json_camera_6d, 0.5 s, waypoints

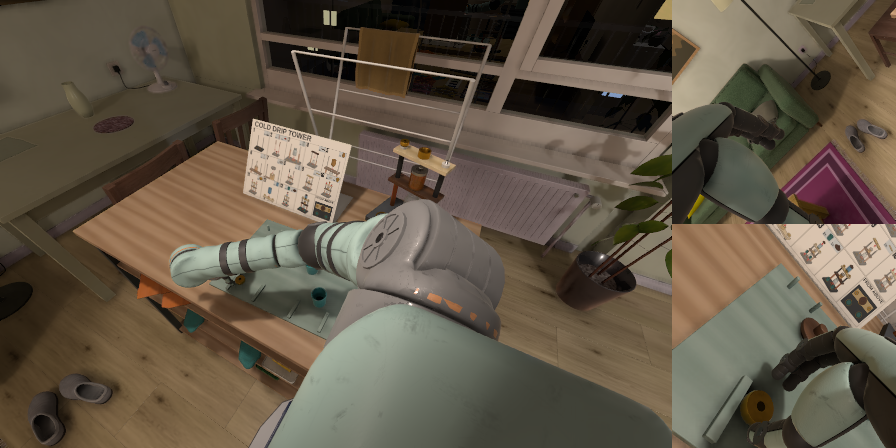R -275 144 773, 0 69 72, 46 -64 62, 39, tips 12 14 105, 20 65 105, 5 65 105. L -561 226 15, -1 69 72, 89 33 -31, 81, tips 13 10 103, 18 -89 104, 3 -90 105. Base. Head -63 46. Camera 698, 1 -70 -72
{"right": {"position": [-0.275, 0.144, 0.773], "rotation": [-0.888, -0.333, 0.318, 0.461, -0.638, 0.617], "gripper": 0.039, "thumb": [0.012, 0.014, 0.105], "index": [0.020, 0.065, 0.105], "middle": [0.005, 0.065, 0.105]}, "left": {"position": [-0.561, 0.226, 0.015], "rotation": [0.455, -0.638, 0.621, 0.891, 0.332, -0.311], "gripper": 0.081, "thumb": [0.013, 0.010, 0.103], "index": [0.018, -0.089, 0.104], "middle": [0.003, -0.090, 0.105]}, "base": [0.000, 0.000, 0.000], "head": [-1.098, 0.800]}

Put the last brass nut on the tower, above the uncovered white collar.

{"right": {"position": [-0.276, 0.157, 0.786], "rotation": [-0.888, -0.333, 0.317, 0.459, -0.638, 0.618], "gripper": 0.039, "thumb": [0.012, 0.013, 0.105], "index": [0.020, 0.065, 0.105], "middle": [0.005, 0.065, 0.105]}, "left": {"position": [-0.561, 0.227, 0.016], "rotation": [0.455, -0.637, 0.622, 0.891, 0.332, -0.310], "gripper": 0.081, "thumb": [0.013, 0.010, 0.103], "index": [0.018, -0.089, 0.104], "middle": [0.003, -0.090, 0.105]}, "base": [0.000, 0.000, 0.000], "head": [-1.096, 0.799]}
